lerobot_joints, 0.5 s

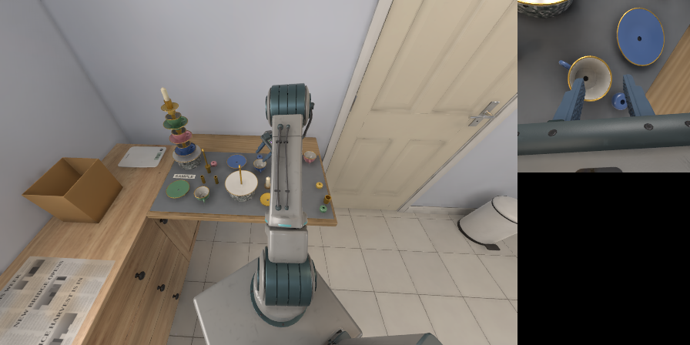R joints 32 46 -10 88 47 59 9, 576 -258 923, 29 44 -85, 92 13 38, 46. Torso joints 543. Base. Head -31 48. Camera -9 110 1554, 58 -35 -74, -52 -86 0
{"j1.pos": 32.0, "j2.pos": 46.4, "j3.pos": -9.5, "j4.pos": 88.4, "j5.pos": 46.5, "j6.pos": 59.4, "j7.pos": 8.8, "grip.pos": 41, "t1.pos": 543.4, "forward.pos": 0.0, "left.pos": 0.0, "turn_left.pos": 0.0, "pan.pos": -31.0, "tilt.pos": 47.6}

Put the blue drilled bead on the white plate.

{"j1.pos": 28.7, "j2.pos": 67.0, "j3.pos": -15.7, "j4.pos": 49.7, "j5.pos": 39.6, "j6.pos": 84.3, "j7.pos": 45.0, "grip.pos": 41, "t1.pos": 543.5, "forward.pos": 0.0, "left.pos": 0.0, "turn_left.pos": 0.0, "pan.pos": -30.9, "tilt.pos": 47.6}
